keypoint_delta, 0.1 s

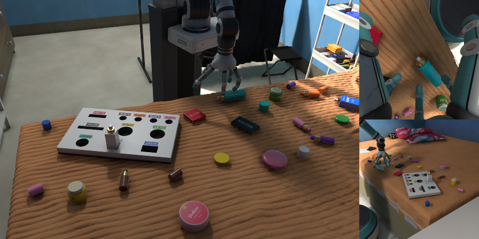R 181 670 1157, -1 100 -1, 96 1 29, 142, tips 0 -119 127, 110 -36 130, 38 53 147, -31 43 147, -51 -16 147. Base. Camera 1398, 0 59 81, 100 -1 0

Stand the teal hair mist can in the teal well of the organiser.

R501504501496500498503499508t500500500i502500499m500500500r499500500l500500500 B500500500
